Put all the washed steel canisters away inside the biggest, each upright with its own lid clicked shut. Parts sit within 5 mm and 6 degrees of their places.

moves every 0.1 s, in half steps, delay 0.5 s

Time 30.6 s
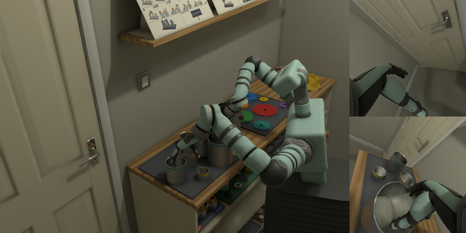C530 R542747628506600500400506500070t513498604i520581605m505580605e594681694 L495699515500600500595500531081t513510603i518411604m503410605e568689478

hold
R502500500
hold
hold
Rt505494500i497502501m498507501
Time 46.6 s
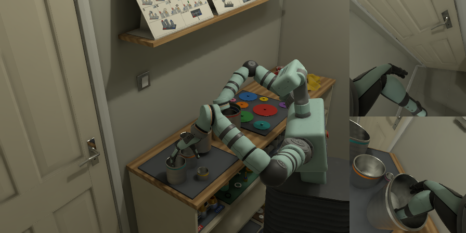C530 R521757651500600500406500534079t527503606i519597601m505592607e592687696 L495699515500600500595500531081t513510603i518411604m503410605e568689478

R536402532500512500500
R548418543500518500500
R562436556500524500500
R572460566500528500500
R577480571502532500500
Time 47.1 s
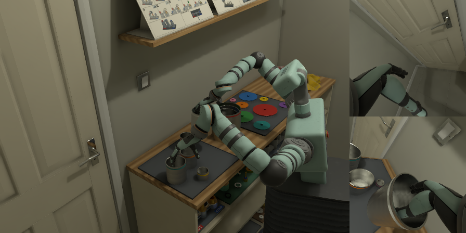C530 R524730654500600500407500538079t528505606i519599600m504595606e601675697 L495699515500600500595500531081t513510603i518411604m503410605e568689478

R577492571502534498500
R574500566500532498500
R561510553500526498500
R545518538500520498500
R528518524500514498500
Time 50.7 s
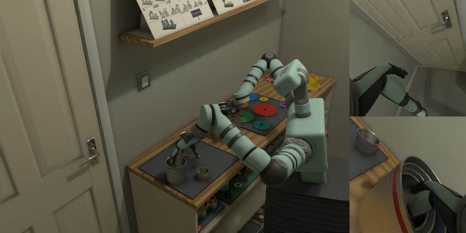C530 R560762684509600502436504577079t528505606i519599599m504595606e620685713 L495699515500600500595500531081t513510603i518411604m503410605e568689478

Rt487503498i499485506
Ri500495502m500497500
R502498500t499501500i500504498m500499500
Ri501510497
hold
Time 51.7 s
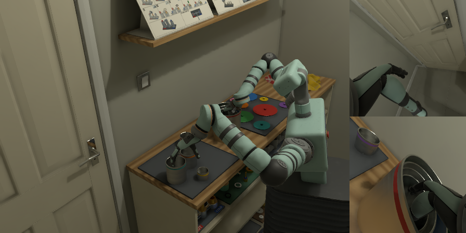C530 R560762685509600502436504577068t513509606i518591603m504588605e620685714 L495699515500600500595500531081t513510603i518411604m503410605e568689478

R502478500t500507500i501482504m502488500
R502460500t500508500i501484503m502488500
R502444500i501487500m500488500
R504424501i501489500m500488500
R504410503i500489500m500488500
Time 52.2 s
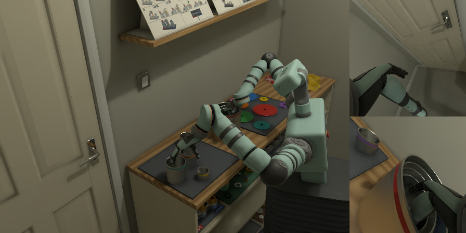C530 R560762685509600502436504577072t512507605i519595602m504588605e620685714 L495699515500600500595500531081t513510603i518411604m503410605e568689478

R502410509500502500500t500502500i500501500m500499500
R502418519500506500500t501512498i499498500m500498500
R504444542500510500500t501500500i500497500m500498500
R507472565500516500500t500498500i500496500m500495500
R516498583500520502500i500495500m500496500
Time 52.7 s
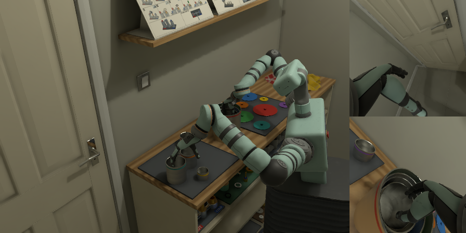C530 R560750685509600502436504577044t512515605i520572605m505572605e625681713 L495699515500600500595500531081t513510603i518411604m503410605e568689478

R526518593502522502500t500505499m500497499
R531530596502524502500t502518496i499491499m500493498
R529534596502522502500t500499500i500498500m500499500
R527536595502520502500m500501501
R524538595502520502500
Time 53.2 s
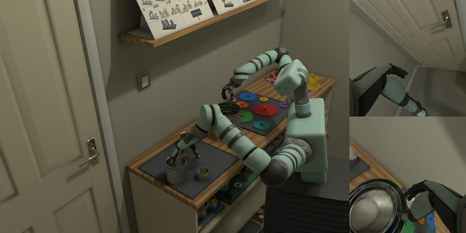C530 R560732693508600500442505581034t513519604i520566606m505565605e635678714 L495699515500600500595500531081t513510603i518411604m503410605e568689478

R522540594504518503500
R522540594504516503500
R524540595502516502500
R522540594502514502500e502508502
R522540594503512505500e496504501
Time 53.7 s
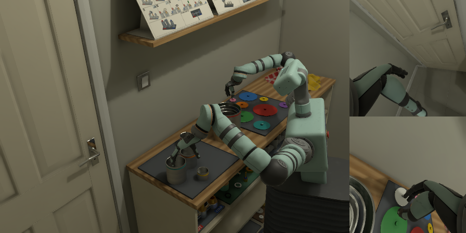C530 R568741722506600498462504592029t513520604i520562605m505562605e647687718 L495699515500600500595500531081t513510603i518411604m503410605e568689478

R522540594503512505500e491510504
R522538592504512503500e482514507
R522540592504510503500
R520540594504510503500
R520540594504508503500
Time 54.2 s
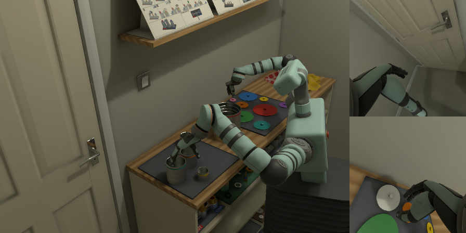C530 R573752746505600498475504597033t512517604i520562606m505563605e651692720 L495699515500600500595500531081t513510603i518411604m503410605e568689478

R519540588504508503500
R519542579503506505500
R514542560504504503500
R510540541
R505530524502502502500
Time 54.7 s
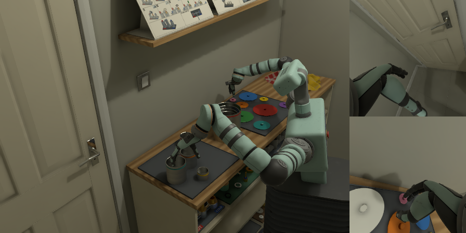C530 R578764773502600498486502599033t512517604i520562606m505563605e646695721 L495699515500600500595500531081t513510603i518411604m503410605e568689478

R502518511
R501508504
hold
hold
hold
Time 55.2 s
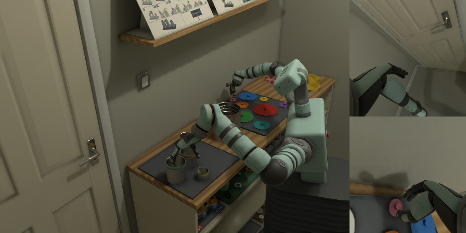C530 R582776792501600499491501600033t512517604i520562606m505563605e636703723 L495699515500600500595500531081t513510603i518411604m503410605e568689478

hold
R501496496
R499496494
hold
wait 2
R502500498t500505500i500494500m500495500
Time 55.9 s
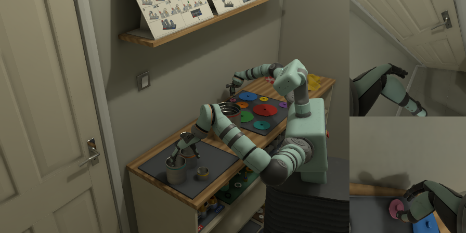C530 R582779794500600500491500600033t512517604i520562606m505563605e634705723 L495699515500600500595500531081t513510603i518411604m503410605e568689478

R503504496
R503510496t500505500i500494500m500495500
R503516496t500504500i500494500m500495500
R502514498t500504500i500494500m500495500
R502508498i500494500m500495500
Rt500504500i500494500m500495500
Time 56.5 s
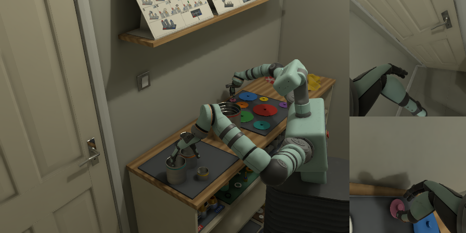C530 R582779794500600500491500600032t513517604i520561606m505562605e634705723 L495699515500600500595500531081t513510603i518411604m503410605e568689478

Rt500504500i500494500m500495500
Rt500504500i500493500m500495500
Rt500499500i500498499m500495500
R500498498m500494500
Rt501506499i499495498m500498499
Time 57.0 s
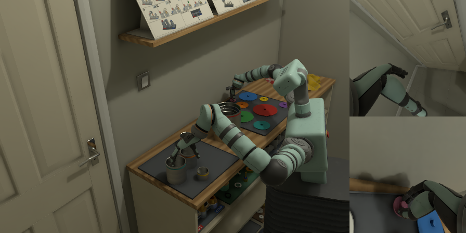C530 R583783793500600500491500600016t513524604i520552606m505554605e633707723 L495699515500600500595500531081t513510603i518411604m503410605e568689478

Rt501513497i499493498m500498498
Rt502519494i498491497m500496496
Rt501514496i499494498m500497498
R502496498t502512497i498493498m499496498
R502488498m499495498
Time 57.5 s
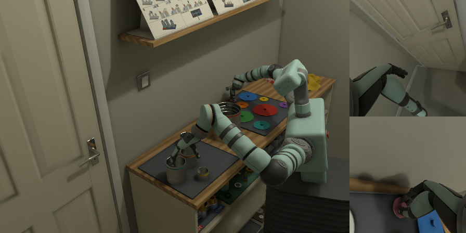C530 R582783793500600500491500600011t512524605i520547606m505548606e633707723 L495699515500600500595500531081t513510603i518411604m503410605e568689478

R500476498
R499458494
R497442487500498500500t502512496i498492497
R485438472500494500500t502513496
R473444454500490498500m500494498
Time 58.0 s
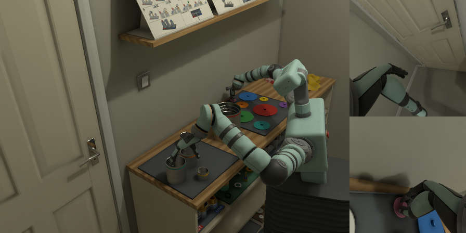C530 R582783793500600500491500600008t512527604i521546606m506549605e633707723 L495699515500600500595500531081t513510603i518411604m503410605e568689478

R457460430500486498500t502515495i498491497m500493497e507472493
R446476414500482500500t502516495e501476494
R443486409500480500500e495484495
R441488408498480500500i498491496e487488495
R442490406498478502500e480490496
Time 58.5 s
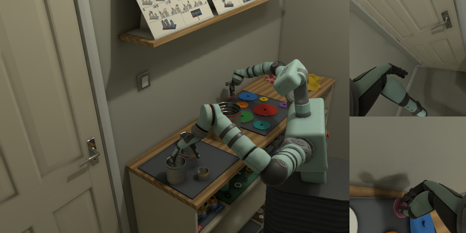C530 R580772790500600500489500599008t512527605i520546606m505548605e638701722 L495699515500600500595500531081t513510603i518411604m503410605e568689478

R442490406498476502500
R442490406498478500500
R442488406498478500500
R441488408500476500500
R443490409500474500500
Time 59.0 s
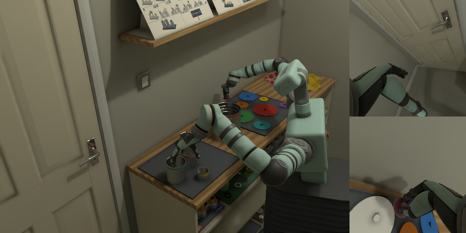C530 R566766768500600501473499596007t512527605i521546606m505548605e639695721 L495699515500600500595500531081t513510603i518411604m503410605e568689478

R443490409498474500500
R443488409498474500500
R443488409500474502500e443486478
R443490409500474502500e442488476
R443490409498476500500
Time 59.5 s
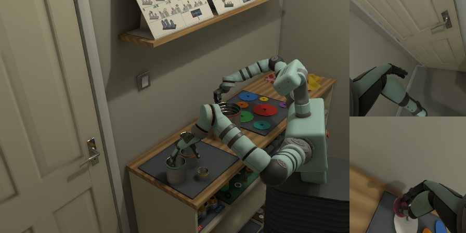C530 R549763742500600501452500588007t512527605i521545606m505548605e631692719 L495699515500600500595500531081t513510603i518411604m503410605e568689478

R442492406498476500500
R443494409500474502500
R443498409500474502500
R443498411498476502500
R443498411498476502500
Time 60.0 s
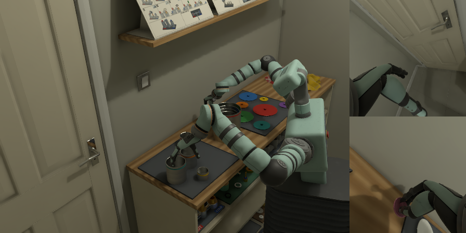C530 R535762720500600501434500575007t512527605i521545606m505548605e617689714 L495699515500600500595500531081t513510603i518411604m503410605e568689478

R445500409500476500500t503516494
R445500409500476502500
R443498409500478502500
R443498411500478502500
R443500411500478502500
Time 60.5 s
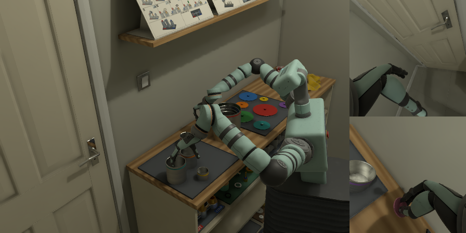C530 R516761691501600500417500555007t512527605i521545606m505548605e601690705 L495699515500600500595500531081t513510603i518411604m503410605e568689478

R444504413500480502500
R447516418500482502500
R452528425500484502500
R464538446500488502500
R479542465499492504500
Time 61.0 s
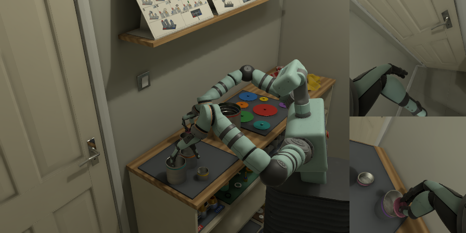C530 R500761665501600500406501535007t513527604i521545606m505548605e585693691 L495699515500600500595500531081t513510603i518411604m503410605e568689478

R489534482
R497520493500498502500
R500508500
hold
hold
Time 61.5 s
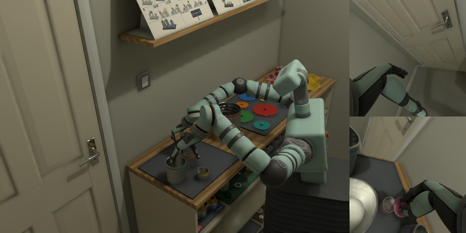C530 R485768644502600500402501520007t513527604i521545606m505548605e572704673 L495699515500600500595500531081t513510603i518411604m503410605e568689478

hold
hold
hold
R505496505
R507496506
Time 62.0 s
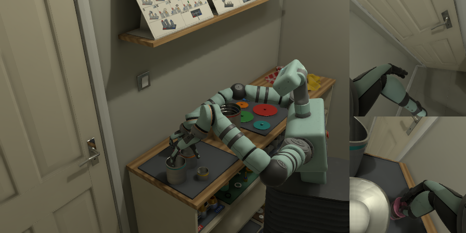C530 R483774641500600500402500517007t513527604i521545606m505548605e571708669 L495699515500600500595500531081t513510603i518411604m503410605e568689478

hold
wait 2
R504500501500500502500
R506504501497500505500
R508508502496500507500
R505512503496500507500
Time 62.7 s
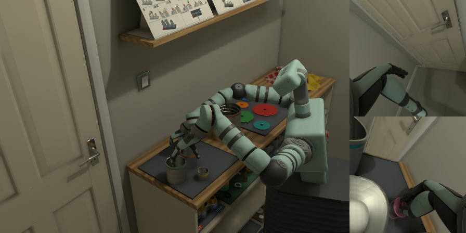C530 R484774641500600500402500517007t513527604i521545606m505548605e571708670 L495699515500600500595500531081t513510603i518411604m503410605e568689478

R506516501
R504516501
R504514501
R504516501
R504516501
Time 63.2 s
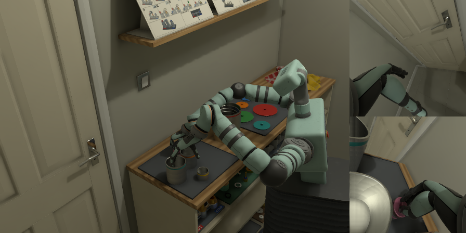C530 R484776641496600498402497517007t513527604i521545606m505548605e571708672 L495699515500600500595500531081t513510603i518411604m503410605e568689478

hold
R502516500t501514496
hold
hold
R502510502
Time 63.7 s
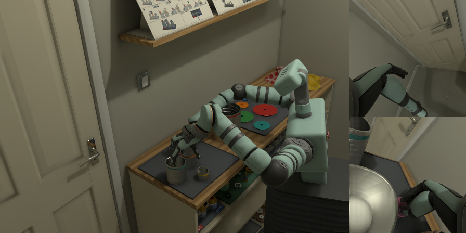C530 R484778641495600498402495517007t513528604i521546606m505549605e571710673 L496699515500600500595500531081t513510603i518411604m503410605e568689478

R502502502
R504486501
R504468501
R504444499
R507428497
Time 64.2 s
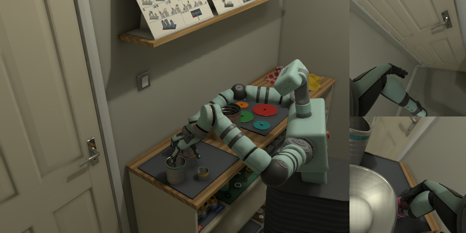C530 R484778641495600498402495517007t513528604i521546606m505549605e571711672 L496699515500600500595500531081t513510603i518411604m503410605e568689478

R509416494
R513412486
R519416475
R529430459500498498500
R541456441
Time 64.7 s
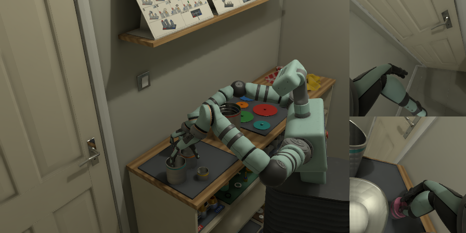C530 R484770641495600498402496517007t513527604i521546606m505548605e572706673 L495699515500600500595500531081t513510603i518411604m503410605e568689478

R552480427500498498500
R556498417501496496500
R558508414501496496500
R558512414503494496500
R558514414503494496500
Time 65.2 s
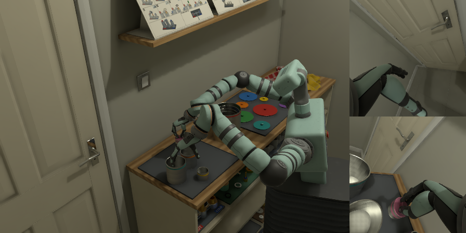C530 R489749633495600498401496517007t513527604i521545606m505548605e575692673 L495699515500600500595500531081t513510603i518411604m503410605e568689478

R555522419501494496500
R549530428
R538536444500496498500
R528538465500496498500
R516530481
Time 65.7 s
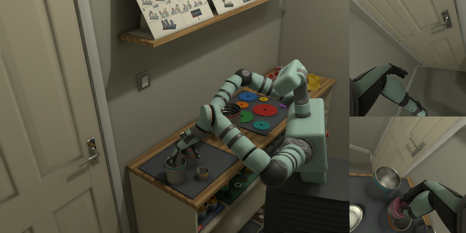C530 R504751610498600500401498513007t513527604i521545606m505548605e575685664 L495699515500600500595500531081t513510603i518411604m503410605e568689478

R510518490
R507508497
R504500501
hold
hold
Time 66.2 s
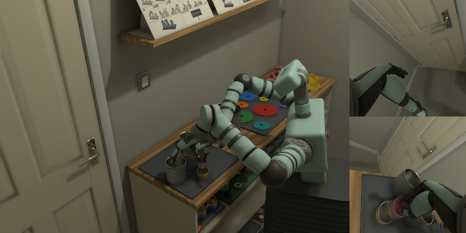C530 R514760595500600501400500509007t513527604i521545606m505548605e573687653 L495699515500600500595500531081t513510603i518411604m503410605e568689478

hold
R502502502498500502500t502515495
R502506502495500503500
R504512503495500505500
R504518503
R502528502
R502534502500500502500
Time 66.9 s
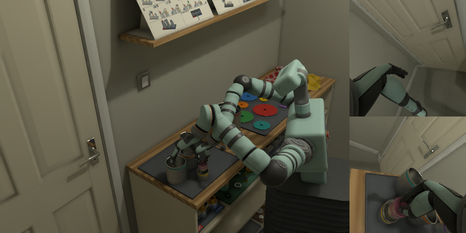C530 R515763593500600500400500509007t513527604i521545606m505548605e572689652 L495699515500600500595500531081t513510603i518411604m503410605e568689478

R504536503
R504534501
R504526501
R502514500
R504506501
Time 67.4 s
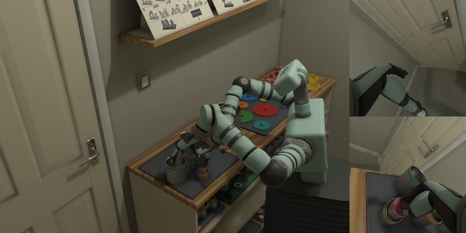C530 R515768593498600498400498509007t513527604i521545606m505548605e571692653 L495699515500600500595500531081t513510603i518411604m503410605e568689478

hold
R502500502
hold
hold
hold
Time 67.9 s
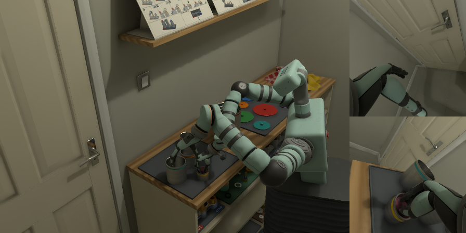C530 R515776593497600497400497509007t513527604i521545606m505548605e570697652 L495699515500600500595500531081t513510603i518411604m503410605e568689478

hold
R502498502t501512496i498494498m500496498
R502496502t500504499i499498499m500499499
R502490500t500499500i500501500m500501500
R504484501t500499500i500501500m500501500
R504476501t500498500i500502500m500502500
R504468501t500498500i500502500m500502500
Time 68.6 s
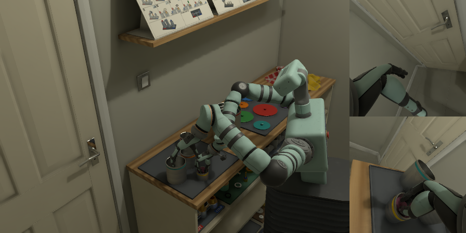C530 R515777593497600497400497509007t513527604i521545606m505548605e570697652 L495699515500600500595500531081t513510603i518411604m503410605e568689478

R502470502t500496500i500504500m500504500
R502480502
Rt500499500i499506500m500503500
Rt500502500
hold
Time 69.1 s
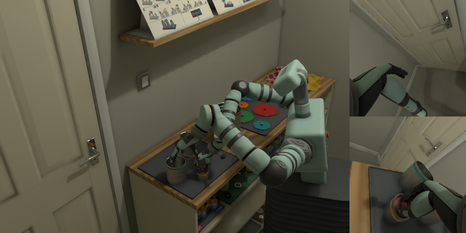C530 R515774593497600497400497509011t513525605i521548606m506550605e570695652 L495699515500600500595500531081t513510603i518411604m503410605e568689478

hold
R507492507t500499500i500502500m500502500
R511488518500502500500t500493500i500507500m500508500
R516480534500506500500t500492500i500507500
R516472550500510500500
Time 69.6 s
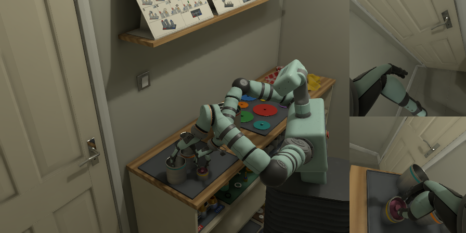C530 R515770594497600497400497509019t513522605i521554606m506554605e571693653 L495699515500600500595500531081t513510603i518411604m503410605e568689478

R508466571500516500500
R497462587500522498500
R488466598500524498500
R483476603500526498500
R485488605502526498500
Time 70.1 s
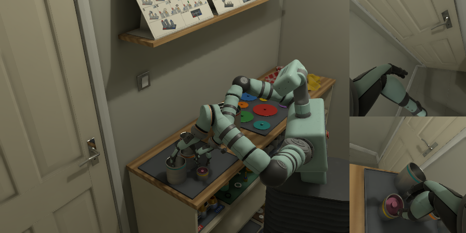C530 R517768597497600497401497511028t513519605i520560606m506560605e572690656 L495699515500600500595500531081t513510603i518411604m503410605e568689478

R488494608502528498500
R494496609502528500500
R498498610502526500500
R502498609500526500500
R509498608500526500500
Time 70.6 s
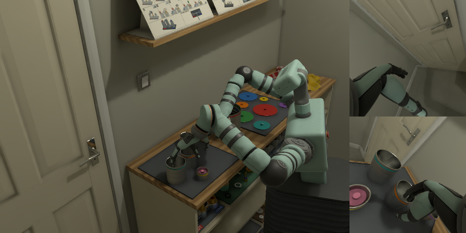C530 R515760621497600497405498531033t513516605i520562606m506562605e578684670 L495699515500600500595500531081t513510603i518411604m503410605e568689478

R513498609502526500500
R517498608502526500500
R523498607500526498500
R527498606500526498500
R532498604502526500500
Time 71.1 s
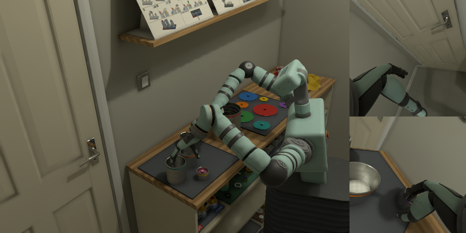C530 R512760651497600499416498554033t513516605i520562606m506562605e585683684 L495699515500600500595500531081t513510603i518411604m503410605e568689478

R538498604502526500500
R541498600500524500500
R545498599500524500500
R552500596500526498500
R555502593500526498500
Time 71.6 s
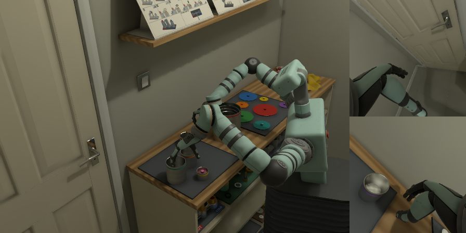C530 R517760681498600499432499573033t513516605i520562606m506562605e594684697 L495699515500600500595500531081t513510603i518411604m503410605e568689478

R559502592502526500500
R561502590502526500500
R566504587500526498500
R571504582500524498500e550518526
R576504579500526500500e556520526
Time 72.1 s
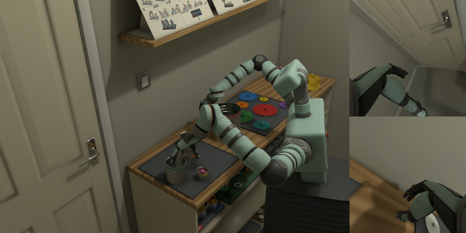C530 R527760707498600500449499586033t513516605i520562606m506562605e607685707 L495699515500600500595500531081t513510603i518411604m503410605e568689478

R578504577502526500500e551518521
R581506574502526498500
R582504568500526500500
R587504565500526500500e556522514
R587506565500524498500
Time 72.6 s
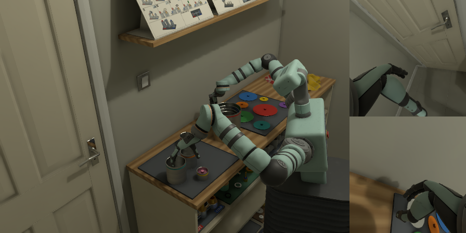C530 R544762732498600500472499596033t513516605i520562606m506562605e622688715 L495699515500600500595500531081t513510603i518411604m503410605e568689478

R584506568500524498500
R577504573500524500500
R571504580500524500500
R567504583500522498500
R567506583502520498500
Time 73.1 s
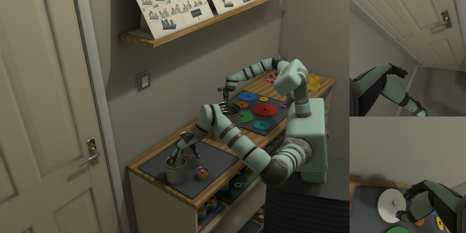C530 R568764754498600501499499600033t513516605i520562606m506562605e639692720 L495699515500600500595500531081t513510603i518411604m503410605e568689478

R569506581502520500500
R574506578500522500500
R577506575500522500500
R579506571502520498500
R583506564502520498500
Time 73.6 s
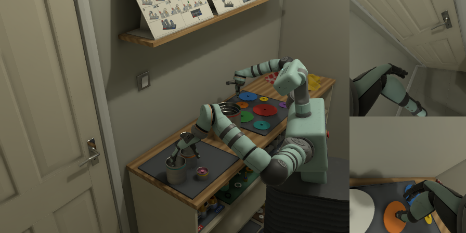C530 R589766776499600500521500598033t513516605i520562606m506562605e648696721 L495699515500600500595500531081t513510603i518411604m503410605e568689478

R585506542502520500500
R585508515502518500500
R578510477500516500500
R566510448500512500500
R546516442500508500500
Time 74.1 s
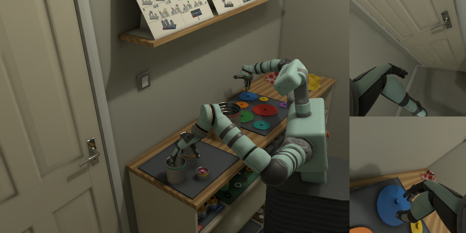C530 R610769798500600500540500591033t513516605i520562606m506562605e647700722 L495699515500600500595500531081t513510603i518411604m503410605e568689478

R530524451500506498500
R517522467498504498500
R508516481498502500500
R504508491
hold
